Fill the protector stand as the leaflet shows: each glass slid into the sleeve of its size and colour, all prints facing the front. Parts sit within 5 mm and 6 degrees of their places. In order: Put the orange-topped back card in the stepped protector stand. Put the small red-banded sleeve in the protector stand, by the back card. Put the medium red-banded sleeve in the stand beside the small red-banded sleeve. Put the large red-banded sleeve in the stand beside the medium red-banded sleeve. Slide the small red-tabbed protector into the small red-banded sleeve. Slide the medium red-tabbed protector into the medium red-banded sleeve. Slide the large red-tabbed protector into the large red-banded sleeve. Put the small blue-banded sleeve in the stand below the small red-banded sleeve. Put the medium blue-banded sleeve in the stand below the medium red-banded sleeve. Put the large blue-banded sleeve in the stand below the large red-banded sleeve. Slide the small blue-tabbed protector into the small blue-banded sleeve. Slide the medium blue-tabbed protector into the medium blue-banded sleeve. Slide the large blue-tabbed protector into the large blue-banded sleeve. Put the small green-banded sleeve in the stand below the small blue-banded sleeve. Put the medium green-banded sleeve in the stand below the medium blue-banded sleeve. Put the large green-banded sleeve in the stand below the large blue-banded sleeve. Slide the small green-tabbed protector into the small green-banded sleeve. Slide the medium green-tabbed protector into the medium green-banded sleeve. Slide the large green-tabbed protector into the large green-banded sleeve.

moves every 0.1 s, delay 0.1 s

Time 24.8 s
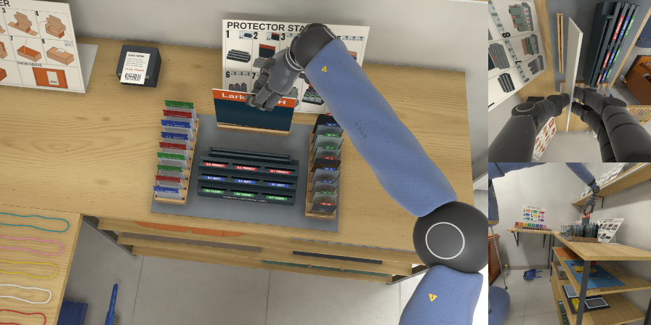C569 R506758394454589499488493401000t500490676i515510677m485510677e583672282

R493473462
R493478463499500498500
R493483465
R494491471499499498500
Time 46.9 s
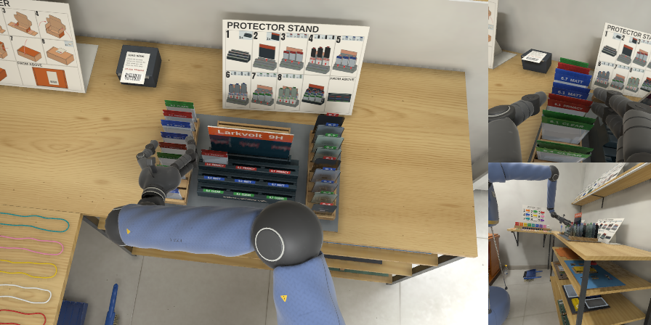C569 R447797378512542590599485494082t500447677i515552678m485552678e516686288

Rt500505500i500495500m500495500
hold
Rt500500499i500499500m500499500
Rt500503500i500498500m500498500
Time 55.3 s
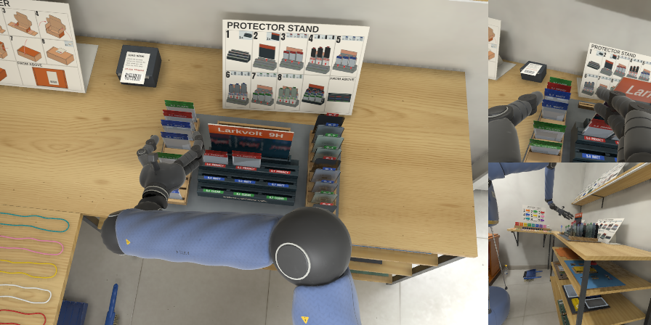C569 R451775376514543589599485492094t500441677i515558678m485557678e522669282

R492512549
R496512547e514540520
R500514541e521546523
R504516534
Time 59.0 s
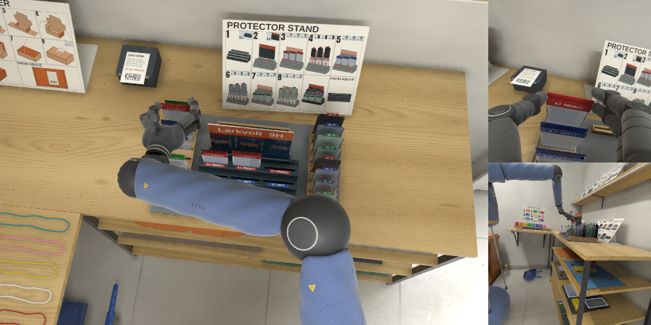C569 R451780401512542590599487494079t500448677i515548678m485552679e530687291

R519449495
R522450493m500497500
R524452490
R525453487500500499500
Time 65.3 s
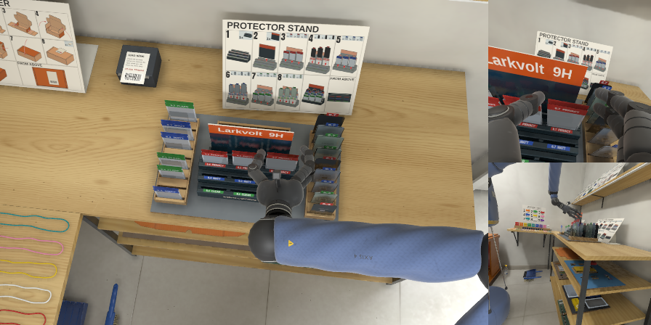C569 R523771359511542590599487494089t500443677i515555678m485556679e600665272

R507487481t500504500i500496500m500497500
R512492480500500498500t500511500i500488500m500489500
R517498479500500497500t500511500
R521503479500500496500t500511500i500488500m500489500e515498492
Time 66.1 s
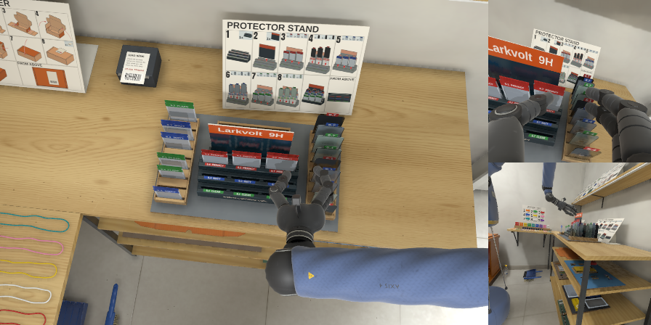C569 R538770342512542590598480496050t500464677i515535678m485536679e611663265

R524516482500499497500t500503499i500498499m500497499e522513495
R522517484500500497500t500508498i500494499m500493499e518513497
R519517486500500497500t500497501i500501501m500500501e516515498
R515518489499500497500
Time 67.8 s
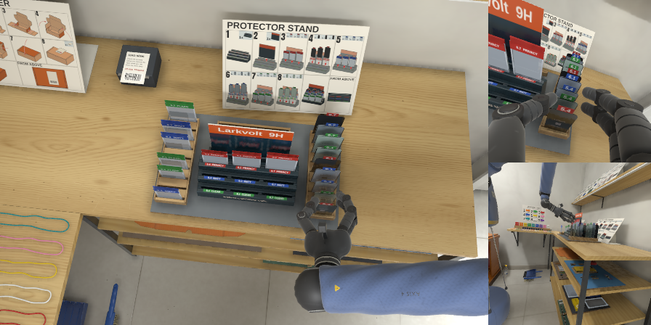C569 R553787333513542590597474498043t500466676i515532678m485532678e618673266

hold
R499504498501501500500
R499509498502501499500t500503500i500498500m500497500
R498510499t500502500
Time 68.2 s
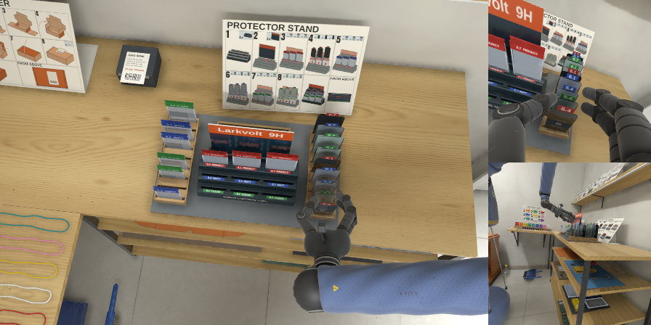C569 R553788332514542590597474497043t500466676i515532678m485532678e614673269

R497508499i500498500
R499504498500500500500t500501500i500498500m500498500
Rt500502500i500498500m500498500
Rt500501500i500499500m500499500
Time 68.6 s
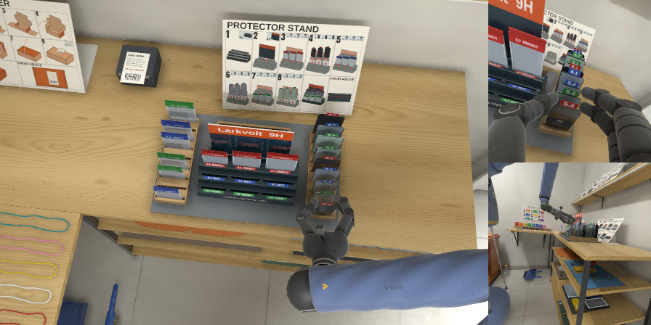C569 R553791333514541590596474497038t500469676i515529678m485529678e613675271

Rt500503500i500497500m500496500
Rt500504500i500496500m500496500
Ri500496500m500496500
Rt500499500i500500501m500499500
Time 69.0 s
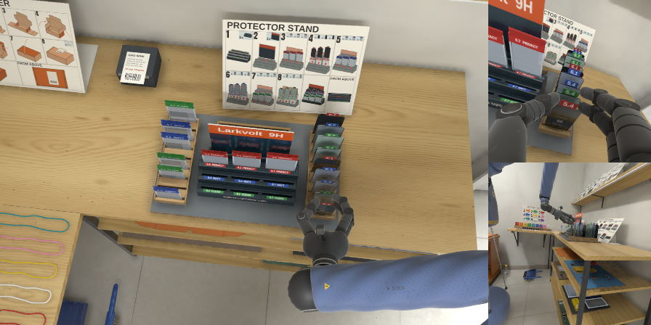C569 R553791333514541590596473497031t500472676i515526678m485525678e613675271

Rt500501500i500499500m500497499
hold
Rt500503499i500498499
hold
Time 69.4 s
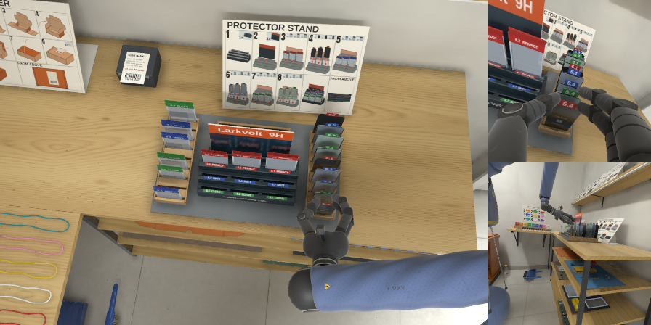C569 R553791333514541590596473497030t500472676i515525678m485524678e613675271

hold
R498491498t500502500e508497494
R498482498e512492489
R498473497e518488483
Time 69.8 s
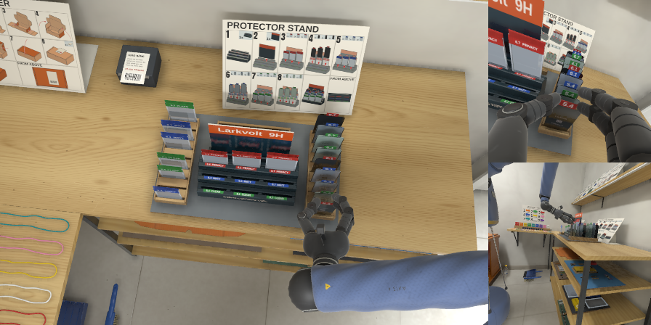C569 R553789333514541590596473497029t500473676i515524677m485524678e613674270

R496468498e520485479
R488464499
R477462501
R466462505
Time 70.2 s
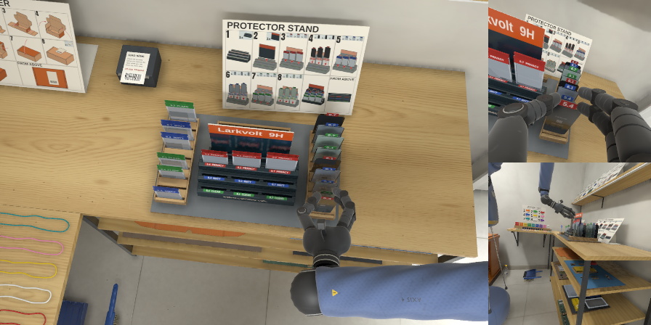C569 R549773333514541590596474497029t500473676i515524677m485525678e614662263

R461464509e466466496
R459467512500500500500e458461493
R459469514e464470495
R458472516e471484500
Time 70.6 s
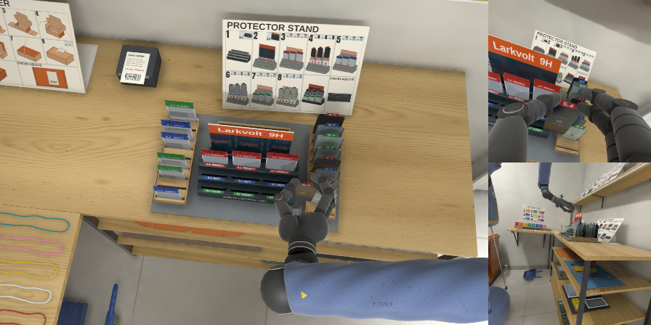C569 R532760339514541590596473497029t500473676i515524677m485525678e596647261

R457474518e475491503
R455476520e474494505
R455477521499499500500e473495505
R455479522
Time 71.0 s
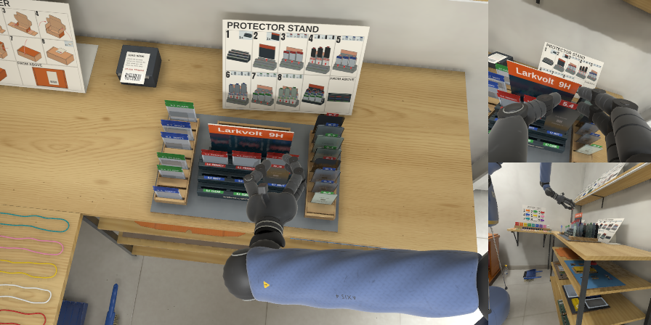C569 R514750348515542590596473497029t500473676i515524677m485525678e582643263

R454480523
R454482523
R454484522
R454488519e465504509
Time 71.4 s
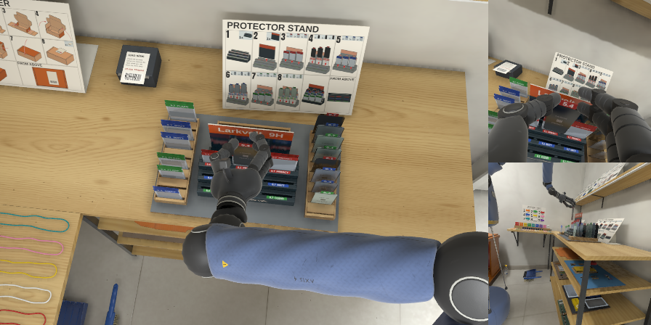C569 R494743359514542589596473497029t500473676i515524677m485525678e568642266

R455492516e464505509
R461497511e469508509
R470503507e476510509
R483509503e485510508
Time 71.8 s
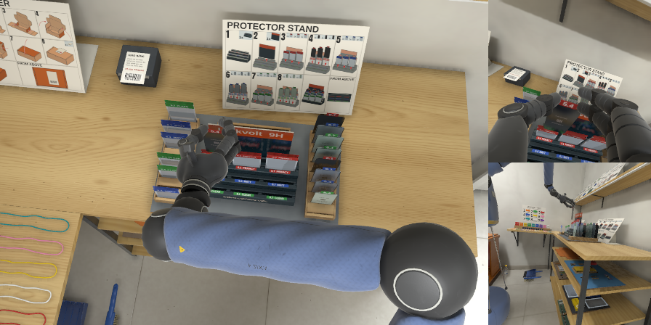C569 R478742364514542589596473497029t500473676i515524677m485525678e553644269

R493511500
R499507498
R500501498
hold
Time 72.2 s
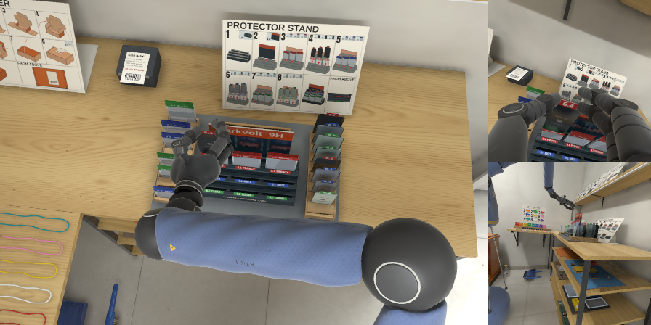C569 R477746365514542590596474497029t500473676i515524677m485525678e551646270

hold
hold
hold
R500499499
hold
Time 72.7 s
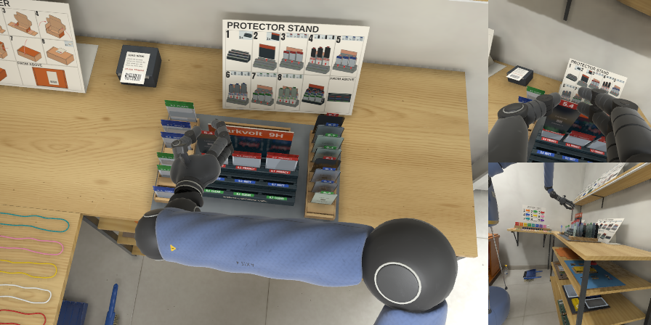C569 R477745365514542590596474497029t500473676i515524677m485525678e551646270

hold
R499498499
hold
hold
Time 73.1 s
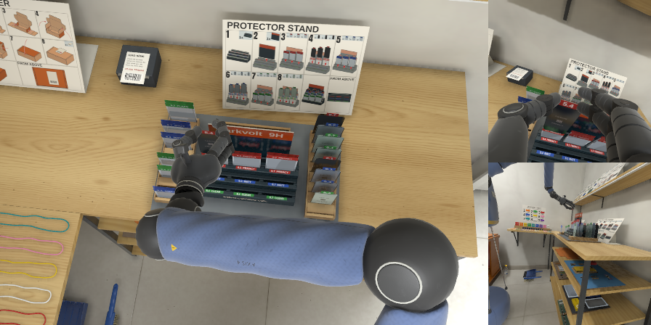C569 R477745365514542590596474497029t500473676i515524677m485525678e551646270

R499501499
R499504499500499499500
R499505498
R500505498
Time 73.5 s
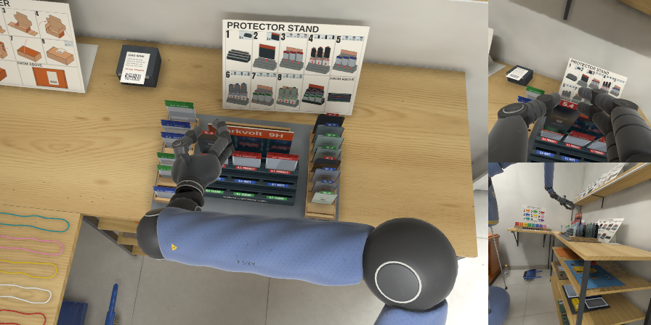C569 R477747365513542590596473498029t500473676i515524677m485525678e551647271

R500504501
R500502504
R500500505
R500499506
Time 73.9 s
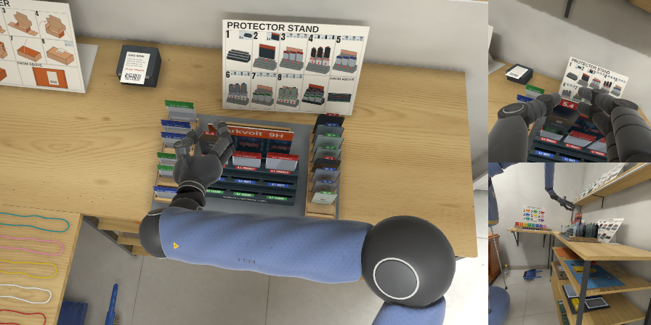C569 R477749366513542590596473498029t500473676i515524677m485525678e551648272

R499498506
R499499504
R499502501
R499504499
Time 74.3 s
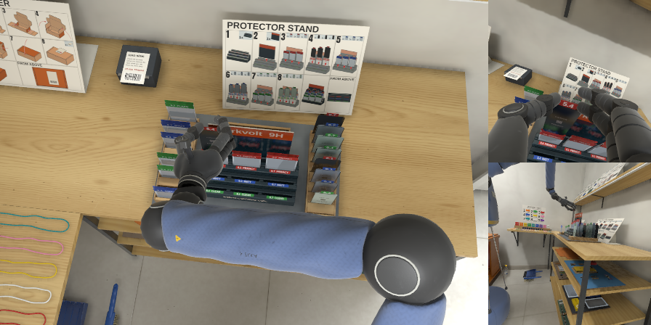C569 R478749369513542590596473498029t500473676i515524677m485525678e552650273

R499504498
R499504498
hold
hold
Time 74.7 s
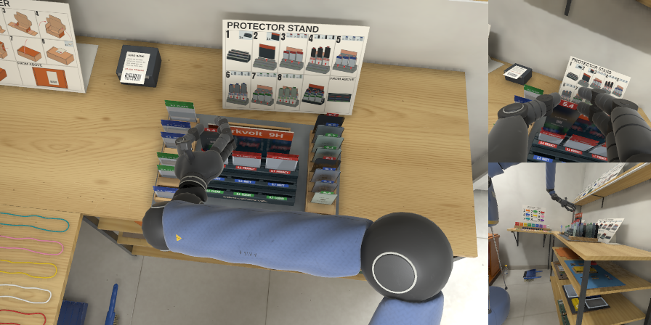C569 R478751369513542590596473498029t500473676i515524677m485525678e552651274

hold
R499503498
R499508497
R498517496
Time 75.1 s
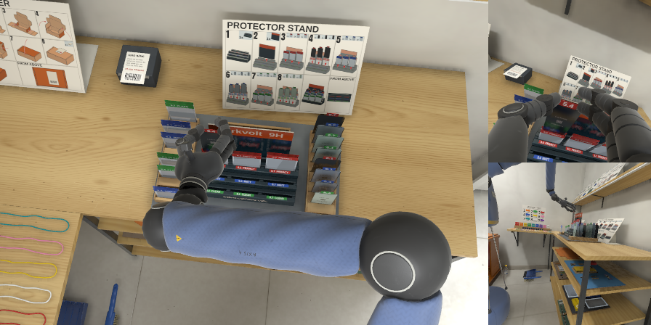C569 R478753369513542590596473498029t500473676i515524677m485525678e551651274

R498524496
R499530496e490517511
R499533497e489518512
R499532497
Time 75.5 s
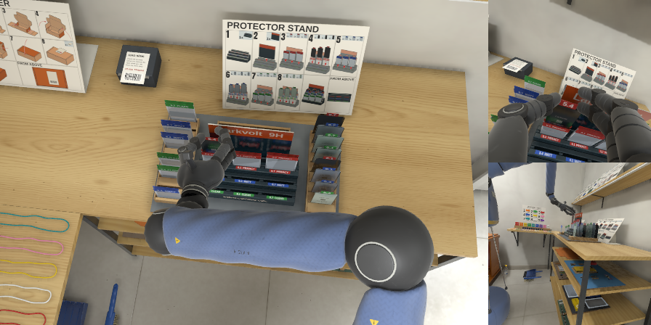C569 R477766368513542590596473498029t500473676i515524677m485525678e547658278

R499528497
R500520497
R499511498m500498500
R499505498t500501500m500499500
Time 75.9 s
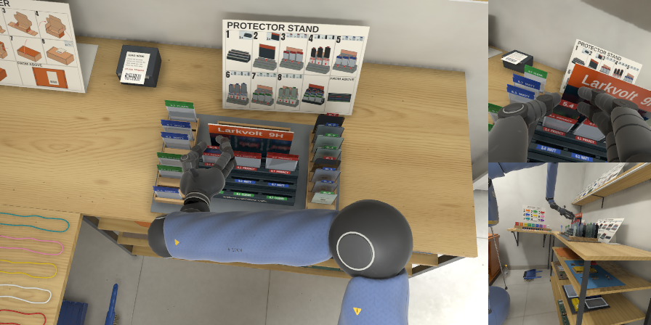C569 R478775367513542590596473498029t500473676i515524677m485525678e544663282

Rt500499500i500501500m500501500
Rt500497500i500503500m500502500
Rt500497500m500503500
Ri500503500
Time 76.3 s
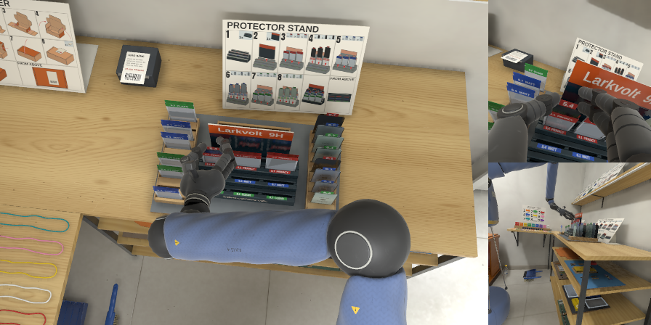C569 R478776367513542590596473498033t500471676i515526677m485527678e544664282

Ri500502500m500502500
hold
Ri500502501m500501500
Rt500499500
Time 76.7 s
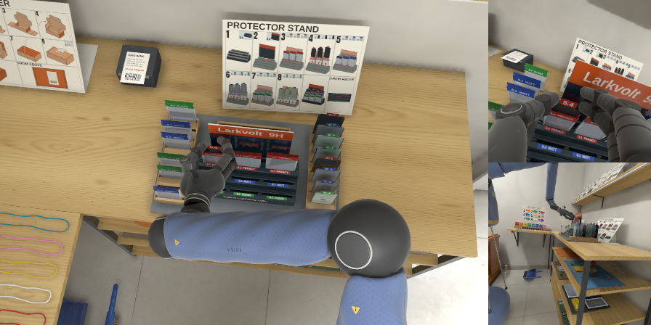C569 R477776367513542590596473498036t500470676i515528678m485529678e544664282

hold
hold
R499491497
R501484494t500497500i500503500m500504500
R512478489
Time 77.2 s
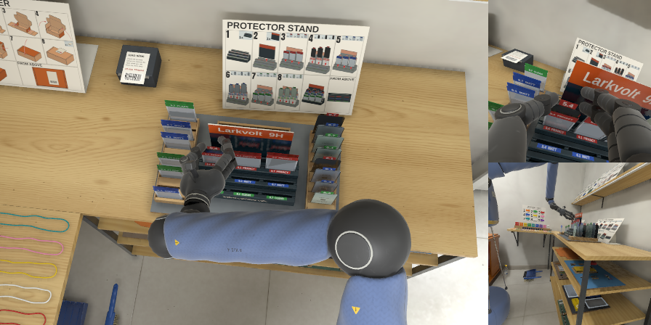C569 R478774367513542590596473498038t500469676i515529678m485529678e545661281

R526477487
R540479487e541483489
R547484488e547487488
R551488491e553492488
